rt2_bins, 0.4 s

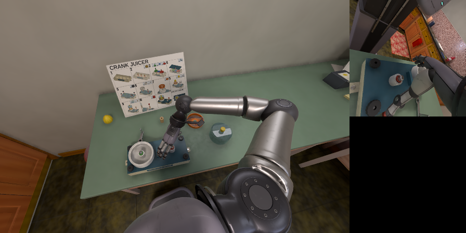R 322 -98 105, -1 5 -100, -58 82 4, 81, tips 13 -30 91, 18 108 91, 3 108 93, -10 107 91. Base. Head -22 55. Camera 117 -29 637, 53 -21 -82, -37 -93 0

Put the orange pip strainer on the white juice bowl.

0 158 82 134 126 127 128 0 128 130 129 128 126 130 128 126 130 128 127 128 128 128 128 128 128
